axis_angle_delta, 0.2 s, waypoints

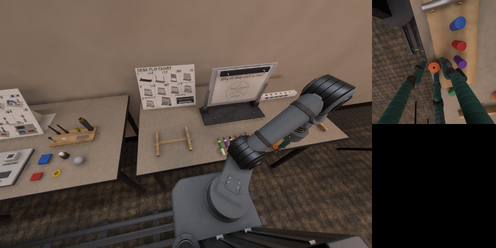R 280 -458 20, -1 0 -100, 87 50 -1, 45. Base. Camera 13 156 734, 60 -11 -79, -17 -98 0

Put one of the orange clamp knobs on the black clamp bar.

position: 0.0 0.0 0.0; rotation: -0.77 -0.42 0.48 0.1; gripper: 0.8
